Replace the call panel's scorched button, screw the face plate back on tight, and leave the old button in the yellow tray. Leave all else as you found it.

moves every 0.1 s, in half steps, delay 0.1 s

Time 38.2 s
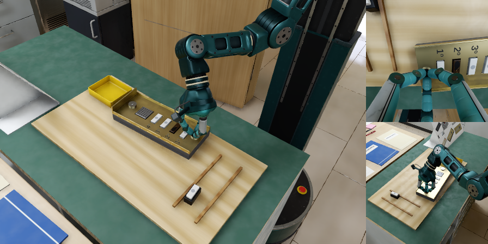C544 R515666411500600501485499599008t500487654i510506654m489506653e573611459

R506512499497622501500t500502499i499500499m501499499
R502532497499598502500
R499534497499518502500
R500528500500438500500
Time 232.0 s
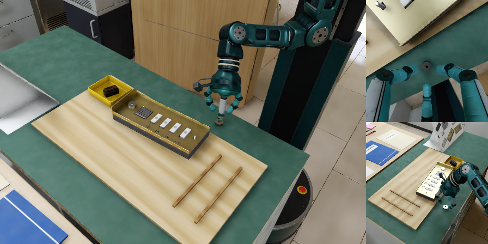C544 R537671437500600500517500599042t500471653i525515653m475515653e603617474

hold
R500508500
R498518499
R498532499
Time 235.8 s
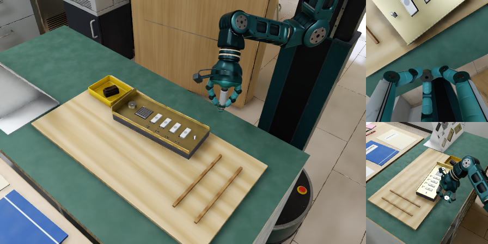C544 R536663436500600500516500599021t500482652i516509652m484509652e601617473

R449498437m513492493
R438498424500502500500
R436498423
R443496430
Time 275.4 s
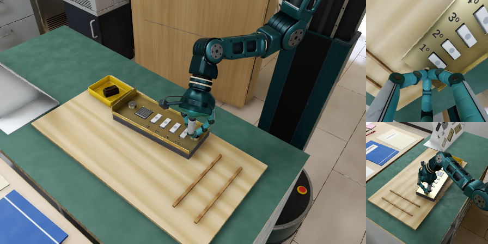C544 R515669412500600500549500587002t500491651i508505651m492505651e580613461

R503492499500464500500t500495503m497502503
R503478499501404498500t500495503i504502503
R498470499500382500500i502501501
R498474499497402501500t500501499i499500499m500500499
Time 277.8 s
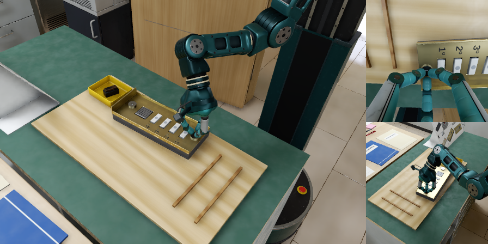C544 R516669411500600500451500587006t500489652i509505652m489507653e566608456

R499526502500596500500m502499499
R502526501500626500500i501501501
R500526500501628498500i502501502
R499524497501620498500t500497502m502499499
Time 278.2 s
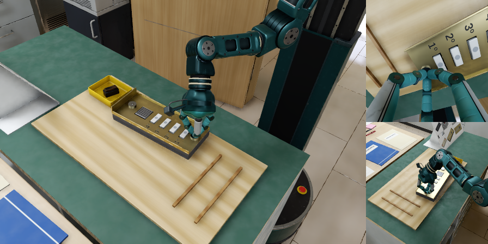C544 R516669412501600500523500597003t500491650i508504651m489506652e577612460

R498518499500588500500t500496503
R500500500501508503500i504502503m503498499
R500484500502432501500t500495504i505503504
R497476498500388500500t500495503
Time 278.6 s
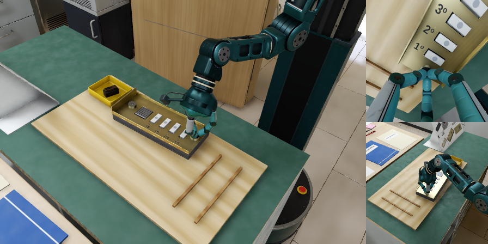C544 R516668412501600501536499593006t500488653i510506653m491505652e579613461

R496478499498376499500t500499500i501500500m500500501
R498502499498374499500t500501499i499499499
R501528498498390499500t500502498i498499498
R499534497498472499500m499500500
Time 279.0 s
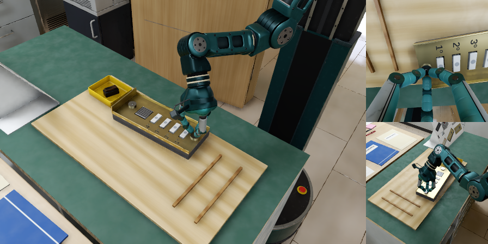C544 R516668412500600501454499589007t500488653i510506653m491505653e567608456

R498528499500564500500
R501526503500616500500
R503524502500628500500t500498502i502501502
R503524502501624498500i503502502m496502502
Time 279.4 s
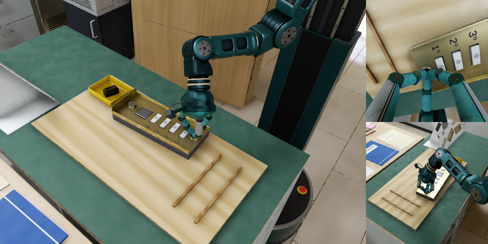C544 R516669411500600500512500599001t500491650i508504651m493504651e575612460

R503524499501614498500t500496503i504502503m496502503
R502510501500550500500m496503503
R503492502500464500500t500494503i504503503m495503503
R502478501501404498500t500494503i504503503m495503503
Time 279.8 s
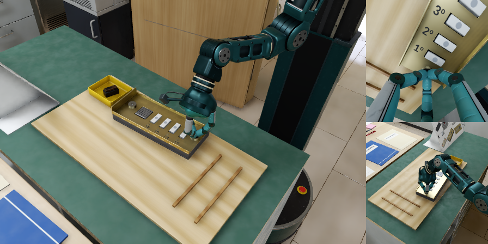C544 R516669412501600500544500590005t500489652i510506652m490506653e580614461

R498470499500382500500m497501502
R498474499497402501500t500501500i499500500m501499500
R501486498497446501500t500503499i498499499m502499499
Rm502499498
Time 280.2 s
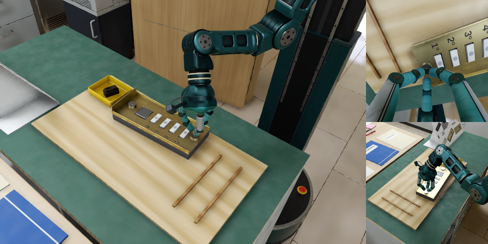C544 R516664411500600500481500598009t500487654i511506654m489507654e571611459

Ri499499499
hold
R497496501t500495499i504502499m496502500
R499490502t500490499i509505499m491505500
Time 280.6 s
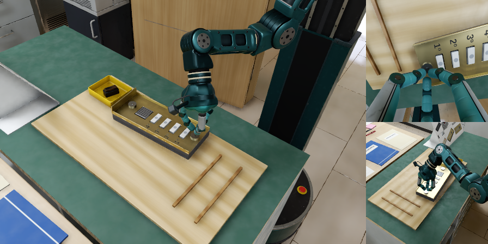C544 R516664411500600500480500598008t500488653i510506652m489506652e571610458

R506480506499504502500t500485500i513508500m487507500
R517472511498506503500t500483500i515509500m485509500
R530460520495510504500t500483500i516509500m484509500
R542450531493514507500t500483500i516509500m484509500
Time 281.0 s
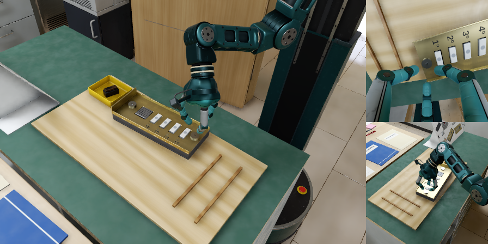C544 R519658413498600498484502599046t500468652i526515652m473515652e575612461

R555446540491518511500t500489500
R564444548488522511500
R571444552488524511500
R571446552488526511500
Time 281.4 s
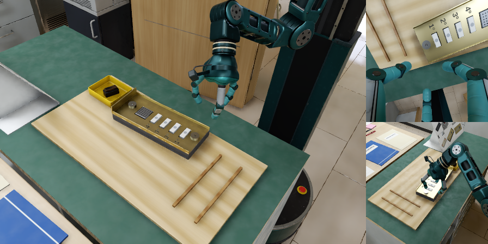C544 R531646422489599491499509600069t500457652i537521652m463522652e592616470

R565450546488524511500
R555458540489520509500
R542468531493514507500
R527480521497510505500
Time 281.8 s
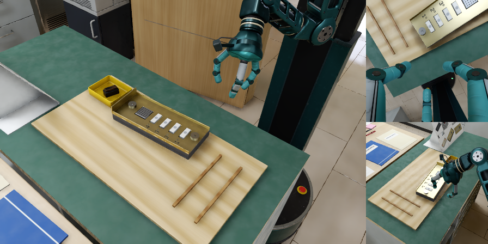C544 R542637431481597485512518598070t500457652i537522652m462522652e610616477

R515488510499506502500
hold
hold
hold
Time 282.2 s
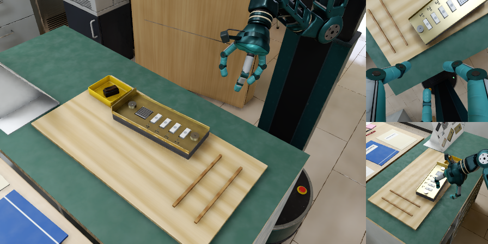C544 R544636432479597485514518597070t500457652i537522652m462522652e612616478

hold
hold
hold
hold
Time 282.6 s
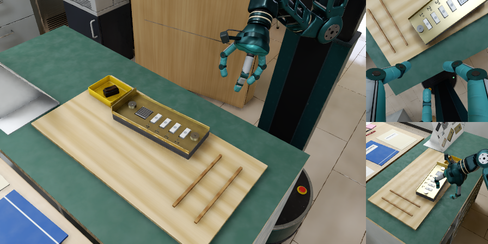C544 R544636432479597485514518597070t500457652i537522652m462522652e612616478

hold
hold
hold
hold
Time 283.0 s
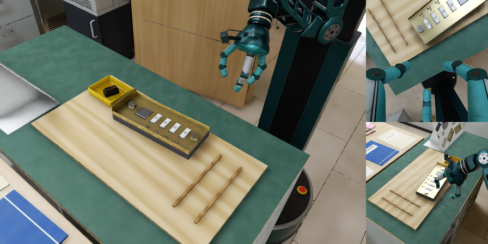C544 R544636432479597485514518597070t500457652i537522652m462522652e612616478

done
